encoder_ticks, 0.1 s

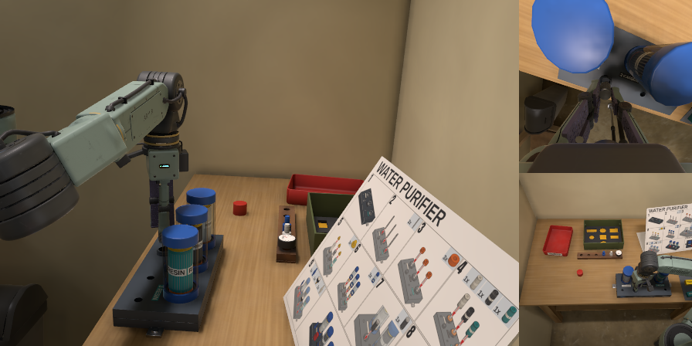R joints 69 100 -67 135 113 -98 64, 533 4 101, 0 0 -100, 9 -100 0, 18. Torso joints 608. Base. Camera 530 -863 459, 20 94 -29, 98 -20 4
2838,3187,1280,3589,3339,935,2782,18,608,0,0,2048

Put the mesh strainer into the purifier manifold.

2838,3186,1277,3593,3333,937,2783,10,608,0,0,2048
